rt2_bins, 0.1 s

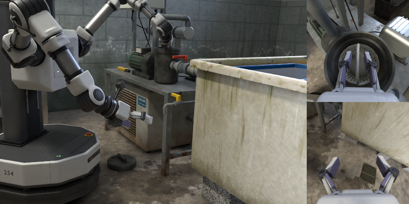R 612 -336 520, 53 68 -51, 85 -39 36, 96. L 500 562 702, -8 79 -61, 100 3 -9, 34. Camera 919 -1353 863, -24 94 -24, 97 26 4

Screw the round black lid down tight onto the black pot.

0 128 128 128 128 128 128 0 129 126 131 128 128 128 165
